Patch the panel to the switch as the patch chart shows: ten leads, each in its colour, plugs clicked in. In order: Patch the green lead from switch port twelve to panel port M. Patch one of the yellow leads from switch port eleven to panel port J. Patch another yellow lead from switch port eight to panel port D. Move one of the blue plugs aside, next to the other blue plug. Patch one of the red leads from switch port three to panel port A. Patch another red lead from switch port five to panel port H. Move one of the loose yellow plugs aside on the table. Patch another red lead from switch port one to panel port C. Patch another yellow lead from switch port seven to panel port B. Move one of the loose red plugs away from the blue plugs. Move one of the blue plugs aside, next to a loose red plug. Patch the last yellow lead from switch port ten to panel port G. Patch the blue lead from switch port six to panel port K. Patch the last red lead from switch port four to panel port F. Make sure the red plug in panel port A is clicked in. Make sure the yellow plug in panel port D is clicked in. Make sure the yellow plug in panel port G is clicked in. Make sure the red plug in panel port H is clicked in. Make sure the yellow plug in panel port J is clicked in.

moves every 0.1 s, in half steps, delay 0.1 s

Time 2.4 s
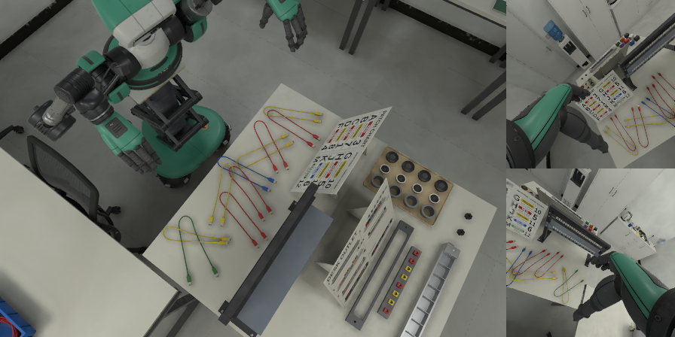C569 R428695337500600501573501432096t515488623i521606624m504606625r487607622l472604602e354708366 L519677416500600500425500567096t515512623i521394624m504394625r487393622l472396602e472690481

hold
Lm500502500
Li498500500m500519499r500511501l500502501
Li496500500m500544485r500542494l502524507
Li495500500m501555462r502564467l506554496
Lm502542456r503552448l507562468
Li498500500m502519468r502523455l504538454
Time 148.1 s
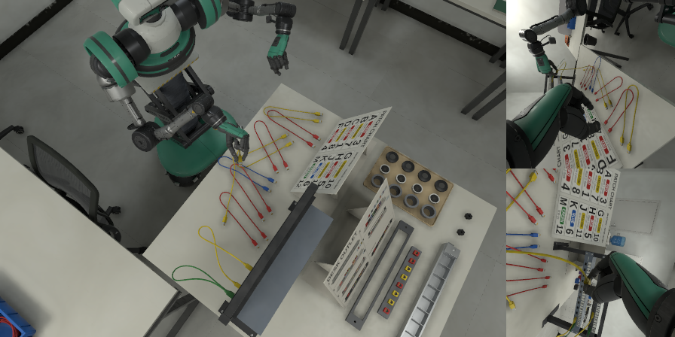C569 R490762361508559419600500510000t515537624i516560625m507545563r490542556l478542551e398785392 L531776464540583460571500571015t515475625i515432626m507456575r490459566l479460559e489780552

R523434522500494500500e537450472
R521434520502496498500e537448474
R521436522502494498500e535446473
R521442520e532448477
R517448517500496500500e525452482
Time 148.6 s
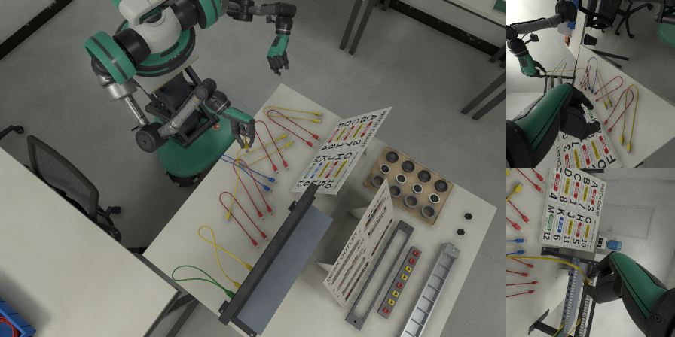C569 R496746366511559420599500514000t515537624i516560625m507545563r490542556l478542551e407773385 L531776464540583460571500571015t515475625i515432626m507456575r490459566l479460559e489780552

R514462512500496500500e516460486
R507474507e506472487
Re502486490
R500496502
hold
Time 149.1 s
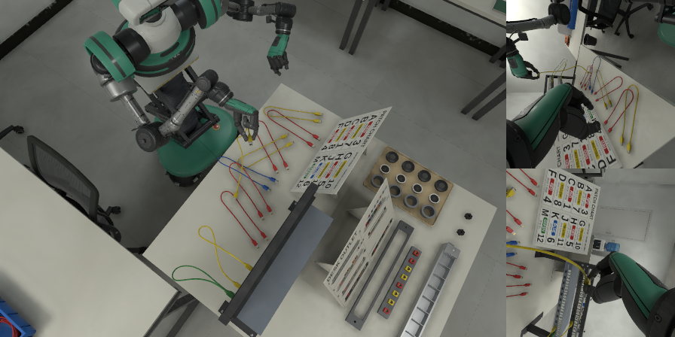C569 R498739368513559420599500516000t515537624i516560625m507545563r490542556l478542551e410764382 L531776464540583460571500571015t515475625i515432626m507456575r490459566l479460559e489780552

hold
R500498500
hold
hold
hold
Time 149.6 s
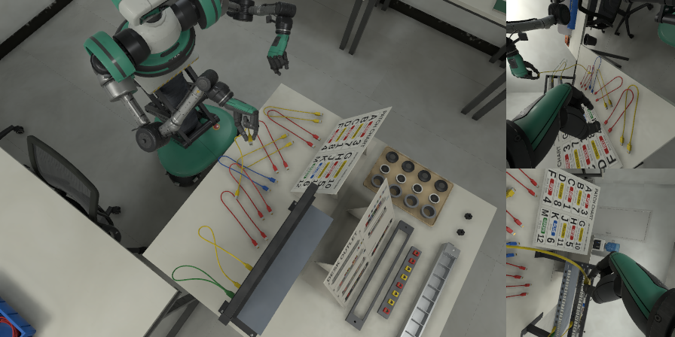C569 R498739368513559420599500516000t515537624i516560625m507545563r490542556l478542551e411764381 L531776464540583460571500571015t515475625i515432626m507456575r490459566l479460559e490780552

R500496502
R501490504
R505478507500498500500e507476493
R509470510e507462485
R510460512500498500500e512456488
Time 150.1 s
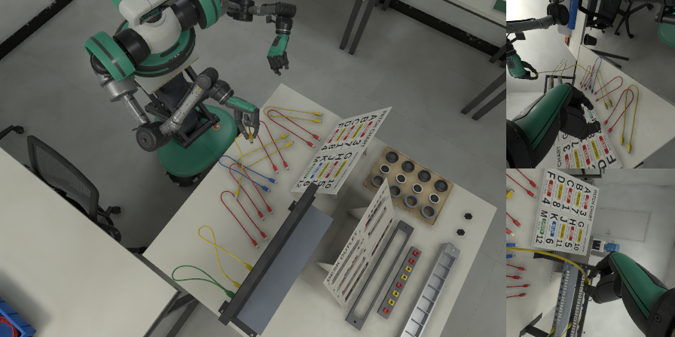C569 R499736369513559420599500516000t515537624i516560625m507545563r490542556l478542551e411762381 L531775464540583460571500571015t515475625i515432626m507456575r490459566l479460559e490780552

R512458516500496500500e516456490
R514454516e514450488
R514454516500496500500e510444487
R514454514e510442489
R514452516500496500500e513450496
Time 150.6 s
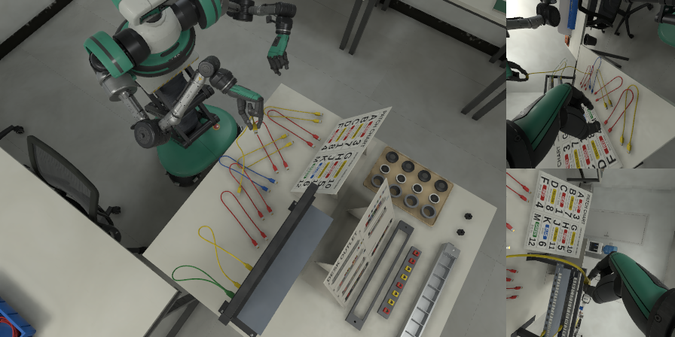C569 R502725373515559420598500519000t515537624i516560625m507545563r490542556l478542551e414750378 L531775464540583460571500571015t515475625i515432626m507456575r490459566l479460559e490780552

R512454516e512452498
R514454516500496500500e511448498
R514454516500496498500e505444497
R514454516e504444499
R512452516500496500500e502440500
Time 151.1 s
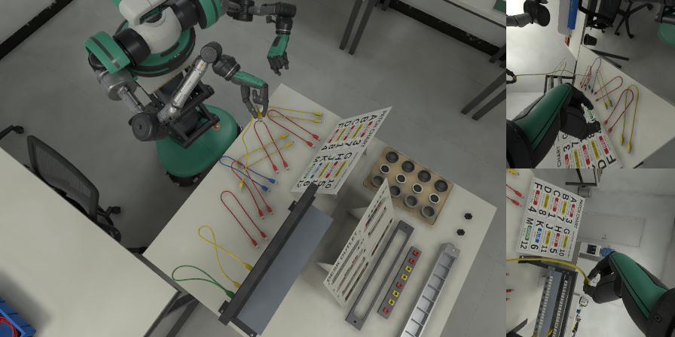C569 R506714377517559421598500521000t515537624i516560625m507545563r490542556l478542551e417737377 L531776464540583460571500571015t515475625i515432626m507456575r490459566l479460559e490780552

R512456516e504444503
R512454516502496500500e509452510
R514456516
R514452516500496498500
R514456516
